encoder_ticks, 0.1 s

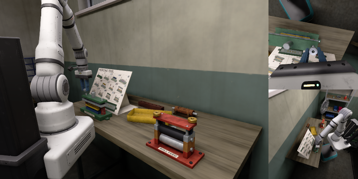R joints -11 17 123 0 40 -149, 471 82 149, 0 0 -100, 34 94 0, 28. Torso joints 540. Base. Camera -494 -453 402, 95 20 -25, 20 -98 -5
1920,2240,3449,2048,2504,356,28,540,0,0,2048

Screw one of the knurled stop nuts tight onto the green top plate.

1920,2249,3452,2048,2491,356,0,540,0,0,2048
